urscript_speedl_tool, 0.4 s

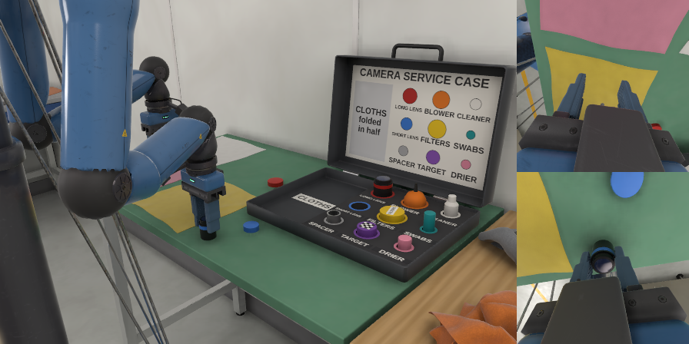R -140 463 909, 0 100 0, 67 1 -74, 36. L -275 395 1195, 0 100 0, 75 0 67, 51. Base. Camera 498, -2 36 93, 100 6 0

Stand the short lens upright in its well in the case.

speedl(in_tool([0.000, 0.000, -0.012, 0.00, 0.00, 0.00]), a=5) # right
rq_move(255) # right
speedl(in_tool([0.000, 0.000, 0.000, 0.00, 0.00, 0.00]), a=5) # left
rq_move(117) # left
set_base([0.000, 0.000, 0.000])
